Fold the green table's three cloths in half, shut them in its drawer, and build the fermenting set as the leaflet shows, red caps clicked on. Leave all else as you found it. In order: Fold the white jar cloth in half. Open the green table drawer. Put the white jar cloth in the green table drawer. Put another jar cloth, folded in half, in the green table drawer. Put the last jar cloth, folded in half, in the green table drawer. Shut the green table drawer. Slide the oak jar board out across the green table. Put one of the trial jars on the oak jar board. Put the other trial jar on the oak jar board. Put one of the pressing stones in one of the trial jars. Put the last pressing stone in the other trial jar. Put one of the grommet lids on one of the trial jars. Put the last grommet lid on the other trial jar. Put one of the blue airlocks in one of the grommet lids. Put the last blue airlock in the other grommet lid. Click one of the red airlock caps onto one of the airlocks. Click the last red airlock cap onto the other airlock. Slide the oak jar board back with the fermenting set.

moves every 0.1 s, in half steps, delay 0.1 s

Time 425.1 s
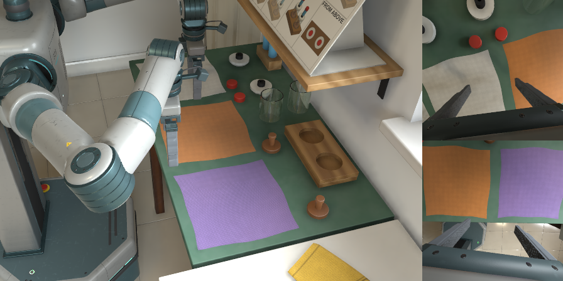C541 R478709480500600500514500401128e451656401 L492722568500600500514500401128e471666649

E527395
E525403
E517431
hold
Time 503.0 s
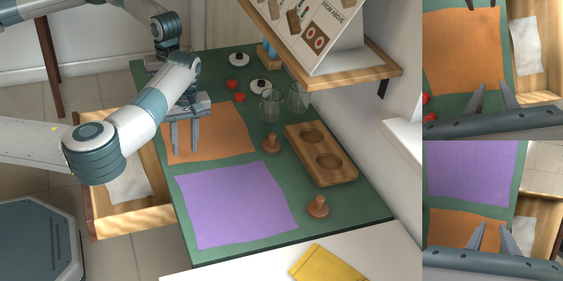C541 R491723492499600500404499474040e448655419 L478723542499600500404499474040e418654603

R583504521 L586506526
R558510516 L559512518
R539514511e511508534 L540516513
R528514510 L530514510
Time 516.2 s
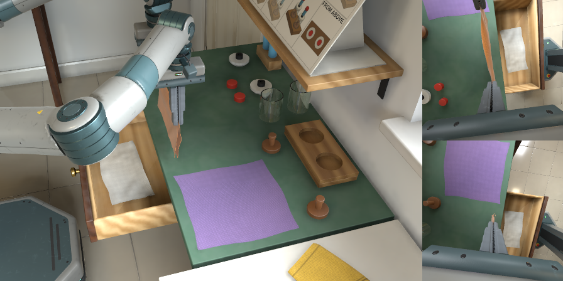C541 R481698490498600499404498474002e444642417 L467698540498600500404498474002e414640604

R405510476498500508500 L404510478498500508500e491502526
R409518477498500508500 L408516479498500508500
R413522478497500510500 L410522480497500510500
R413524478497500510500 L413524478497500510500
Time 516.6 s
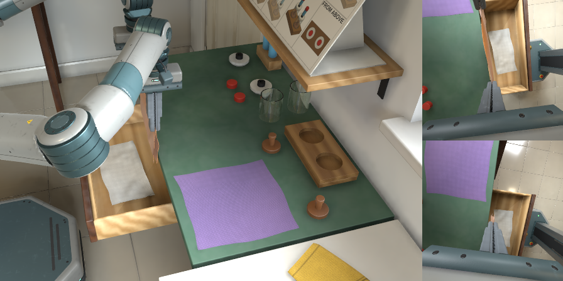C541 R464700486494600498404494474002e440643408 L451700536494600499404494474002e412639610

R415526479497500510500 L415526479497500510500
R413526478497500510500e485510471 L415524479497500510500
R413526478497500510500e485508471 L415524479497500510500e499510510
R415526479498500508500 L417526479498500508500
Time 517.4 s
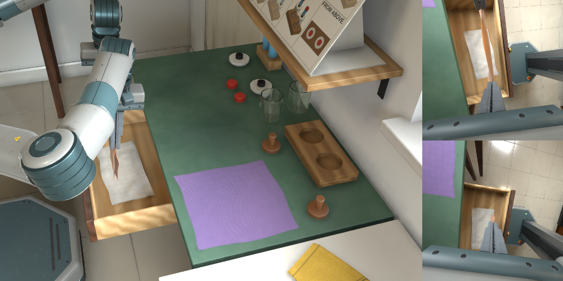C541 R440710479486599496405486474002e435647398 L426710529486599497405486474002e412643613

R445540487499500504500 L445540487499500504500
R445538487 L445540487499500504500
R445540487499500504500 L445540487499500504500
R449540490e495516486 L449540488
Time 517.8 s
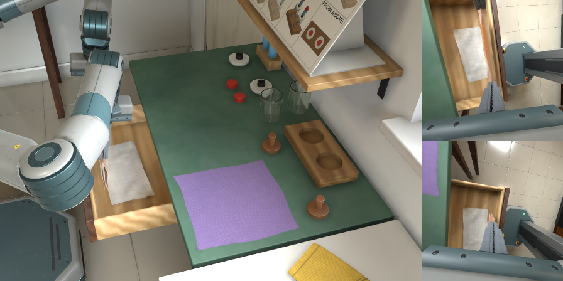C541 R433716477485599496405484474002e435650396 L419716527485599496405484474002e413646613

R461538491 L461538491
R474534495 L472536495498500501500e504520499
R484532498 L484534498
R490532499 L490534499
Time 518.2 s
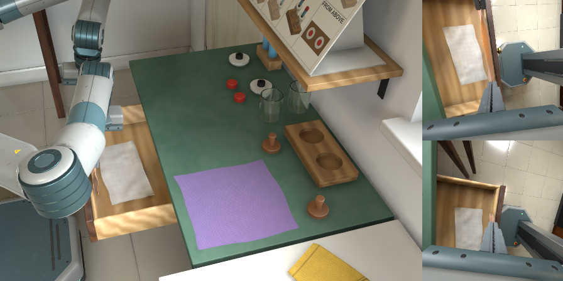C541 R427722476484599495405483474002e434652395 L413723526484599496405483474002e414649612

R492532500 L492532500
R494532500 L492530500
R499526502 L499526502
R507518504 L507518504
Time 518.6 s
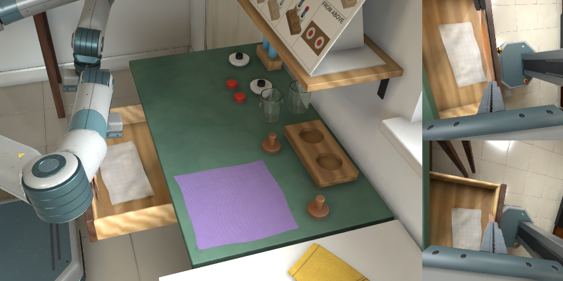C541 R426728475483599495405483474002e435656394 L412728525483599495405483474002e415653612

R515512506 L515512506
R519508507 L519510507
R519508505 L521508508
R521508506 L521508508
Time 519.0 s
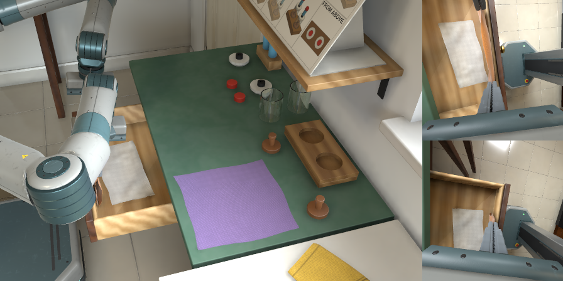C541 R429730476483599495405483474002e436657395 L415731526483598495405483474002e415655613

R521508506 L521508508
R521508508 L521510508
R523512508 L523514508
R526518509501500498500e508506508 L526518509501500498500
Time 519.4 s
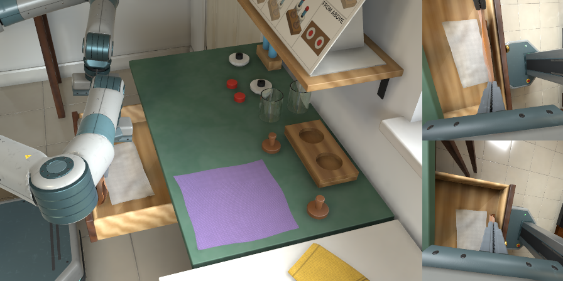C541 R432732477483599495405483474002e436658396 L419732527483598495405483474002e415656613

R528522510 L528520510
R530522510 L530522510
R530522510501500498500 L530524510501500496500
R533522509501500496500 L532524511
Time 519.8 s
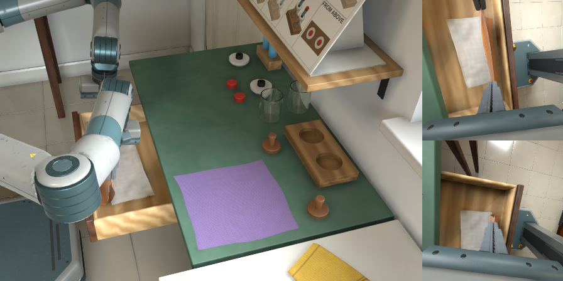C541 R438736479484599496405483474002e438660398 L424736529484599496405483474002e415659614

R531524508 L530524510
R531524508 L531524508
R530526510501500496500 L530526510501500496500
R530526510 L530526510e504514495
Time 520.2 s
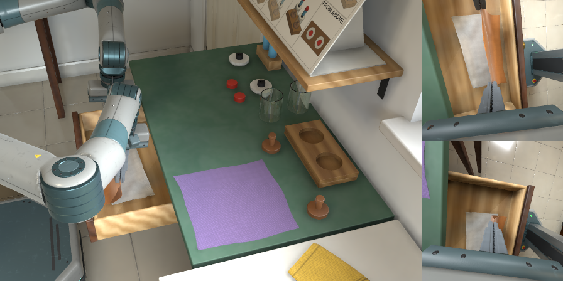C541 R442740480485599496405484474002e439661399 L429740530485599496405484474002e416661614

R530526510 L530528510e504514495
R530526510 L530526510
R529524508501500496500 L529526508501500496500
R527524507 L525524509
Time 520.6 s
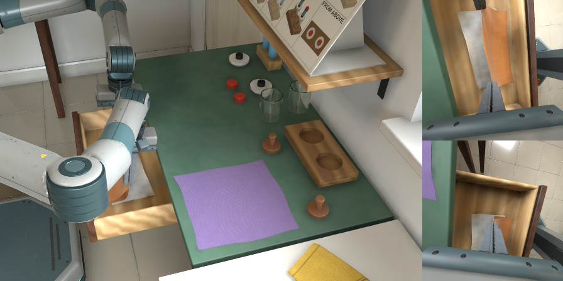C541 R448744481486599496405485474002e440664401 L434744531486599496405485474002e416664613

R525524509501500496500 L523524508501500496500
R523524508501500496500 L523524508501500496500
R525522509 L525524509501500496500
R523522508499500496500 L525522509501500496500
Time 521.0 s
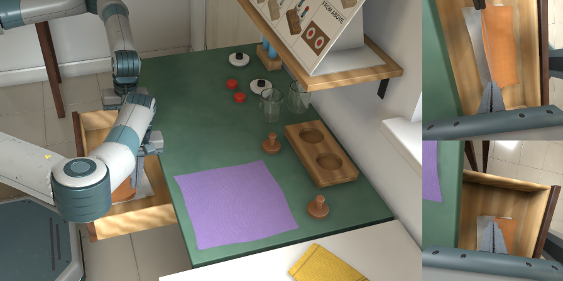C541 R452748482488599497404487474002e442666403 L438748532488599497404487474002e416666613

R523522506501500496500 L525522509
R521522506501500496500 L523522508501500496500
R517514505 L515516506
hold
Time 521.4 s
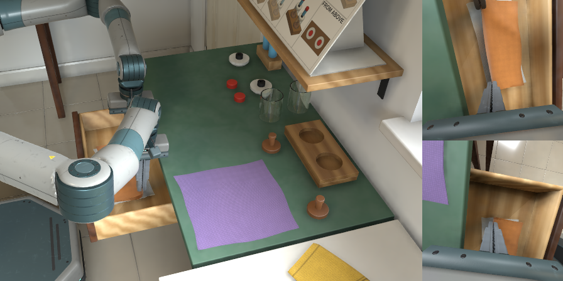C541 R456752483489599498404489474002e443668405 L442753534489599498404489474002e417669612

L501502502
hold
hold
R498498501501500498510 L498498501500500500510
R498498501501500498522 L498498501501500498522
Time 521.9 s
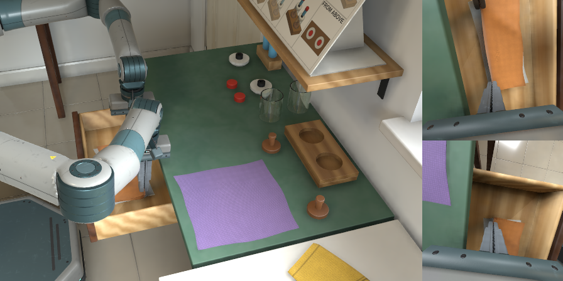C541 R457753484490599498404489474002e443668405 L443753534490599498404490474002e417669612

R496498501
R496496501499500496500 L496496499499500496500
R496488501e500490500 L496488499499500496500
R494480500502500494500e497482497 L494480498502500494500
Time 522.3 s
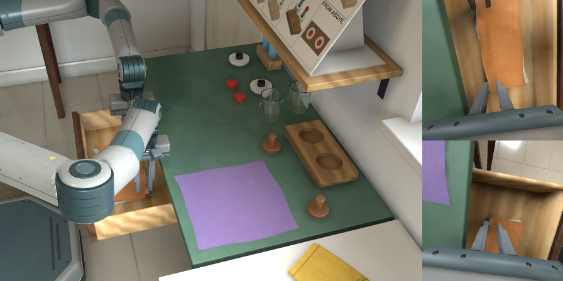C541 R456753484491600498404491474024e443668404 L443753534491600498404491474024e417669612

R494472500502500494500e495480495 L494472500502500494500
R492470498502500494500e494482492 L492470500502500494500
R492468498502500494500e494486492 L492468500502500494500
R494464500502500494508 L494464500502500494508
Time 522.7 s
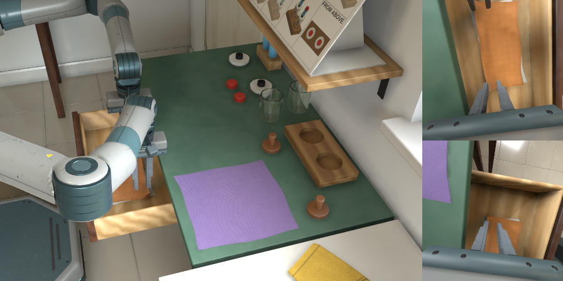C541 R456750484494600499404494473024e442665403 L442750534494600498404494474024e416666613

R496446501502500494500 L496446499502500494500e496456501
R496426501502500494511 L496426499502500494508
R498410501502500494500 L498410499502500494500
R496408501502500494500 L498408501502500494500
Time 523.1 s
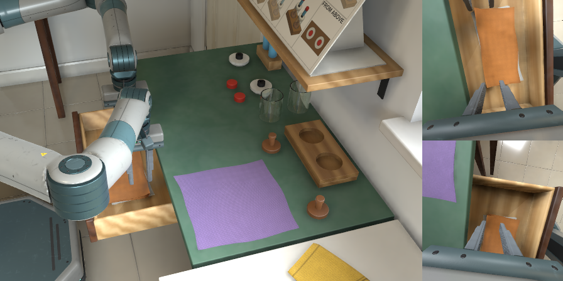C541 R455742483497600500404497474040e440662401 L442742533497600499404497473040e416660613

R498430499 L498432501
L498460501
hold
L498494501
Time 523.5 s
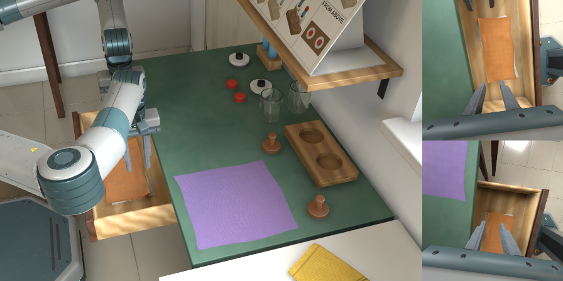C541 R455730483500600500404500473040e439657400 L442730533500600500404500473040e414652613

hold
hold
hold
R517484507 L517486505
R538470512 L539472511
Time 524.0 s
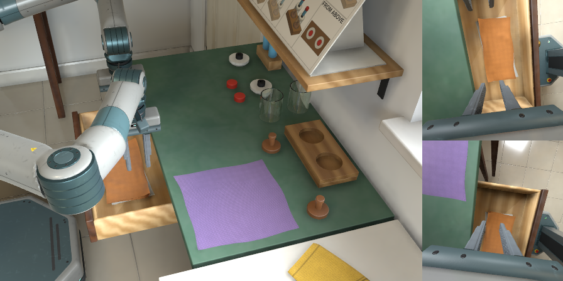C541 R455730483500600500404500474040e439656400 L442730533500600500404500473040e414652613

R554460517 L554460515
R562458517 L562458517
R571468519e519482538 L571468519
R583482523 L585482523
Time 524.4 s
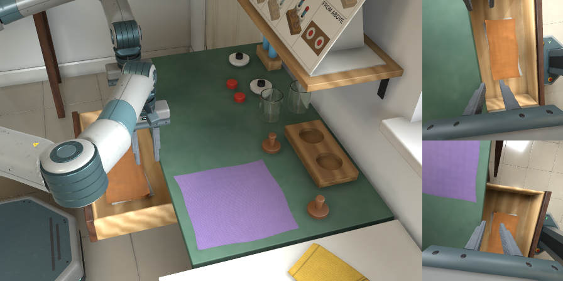C541 R464724486499600500404499474040e441654405 L450724535499600500404499473040e415651612

R593494525 L594494528e511506476
R598498527 L598500529
R600500527 L600502529
R600500527 L598500529
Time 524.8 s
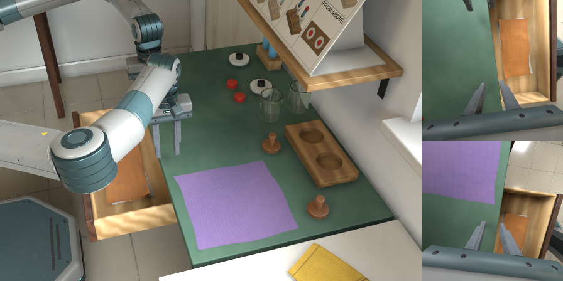C541 R479723489499600500404499474040e445653413 L465723539499600500404499473040e416652608

R598500527 L598500529
R598500529 L598500529
R598502529 L600502529
R595502526 L594502528
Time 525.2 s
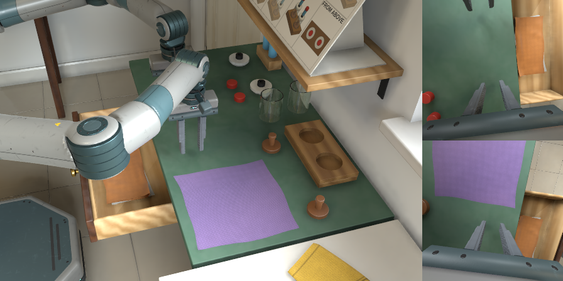C541 R493723493499600500404499474040e449655421 L479724543499600500404499473040e419655602

R569500519 L567502520e513512445
L536500512
hold
hold
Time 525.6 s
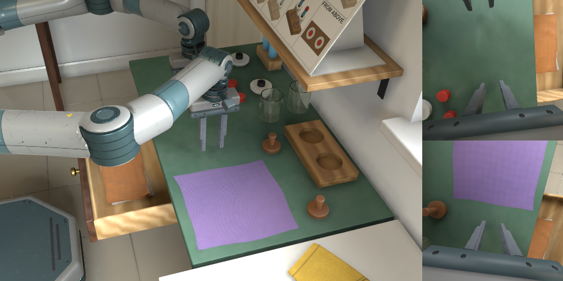C541 R505724497499600500404499474040e452656430 L492724547498600500404498473040e421657594

hold
R499498502
hold
B500494500
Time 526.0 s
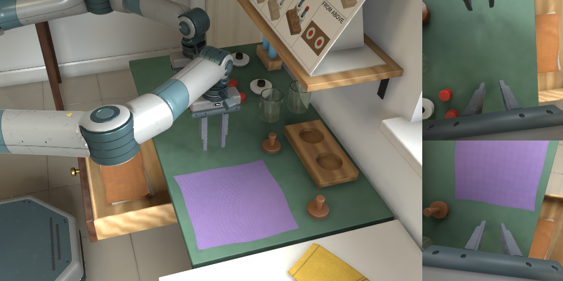C541 R506724497500600500404500474040e452656430 L492724547499600500404500473040e421656594

B500483500
B500470501
B501460500
B501451500
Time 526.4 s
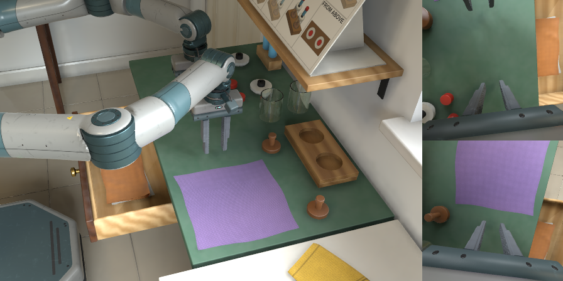C541 R508724491500600500404500473040e454656424 L494724541500600500404500473040e423656587

B500444501
B500439501
B501436501
B501436501
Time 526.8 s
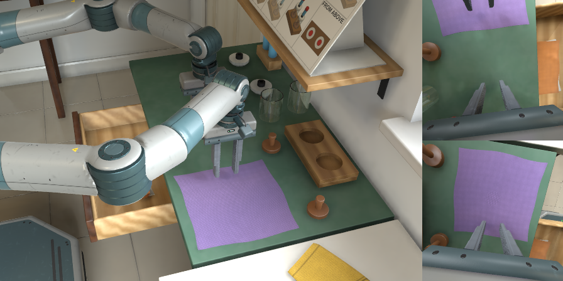C541 R514724468500600500404500473040e461656401 L501724518500600500404500473040e429656564

B500439500
B500443500
B500450501
B500459501
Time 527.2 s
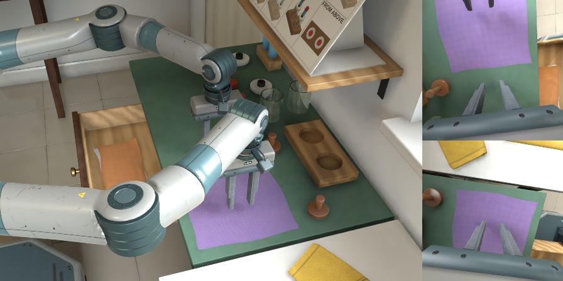C541 R523724439500600501404500473040e470656371 L509724489499600500404500473040e438656534

B500469500
B501480500
hold
hold
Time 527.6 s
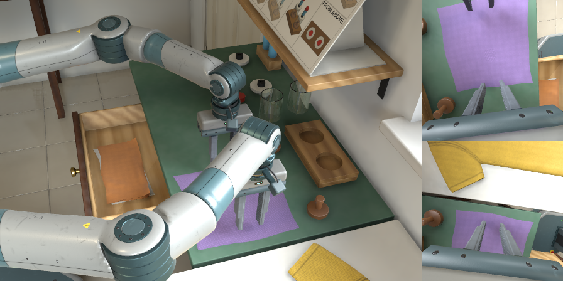C541 R526724428500600501404500473040e473656362 L512724478500600500404500473040e441656525

hold
hold
hold
hold
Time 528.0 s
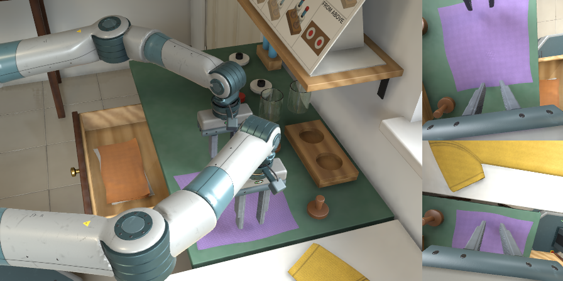C541 R526724429500600500404500473040e473656362 L512724478500600500404500473040e441656525

hold
hold
R496504499 L496504499
R495512496 L495512495
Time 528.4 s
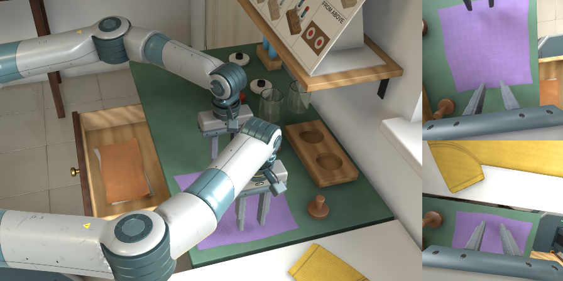C541 R526724428500600500404500473040e473656362 L512724478500600500404500473040e441656525

R495518495 L496518493
R495520496 L496520493
R493520496 L495520495
R493520496 L495520495499502498500
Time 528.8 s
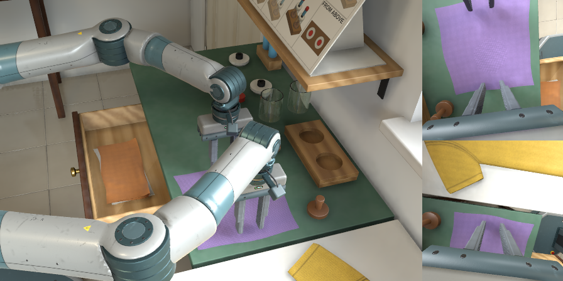C541 R526727427500600500404500473040e473657361 L512727477499600500404500473040e441658524

R495516496499502498500 L497516497
R497512497 L498512499
R498510499 L498510501500500500500
R498508501500500500500 L498508501
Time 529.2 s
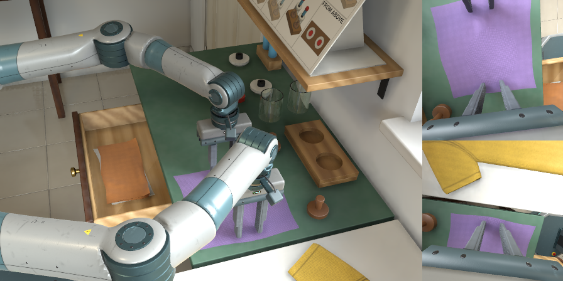C541 R525730427500600500404500473040e472659360 L512730476500600500404500474040e441660525

R498506501
hold
hold
R498502501500500500494 L498502501500500500493
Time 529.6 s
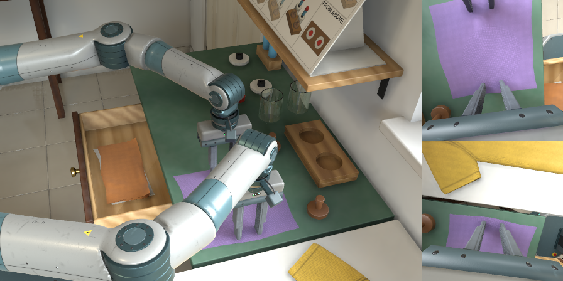C541 R525731427500600500404500473040e473659360 L512731476500600500404500473040e441660525

hold
hold
hold
R498500501500500500495 L498502501500500500496
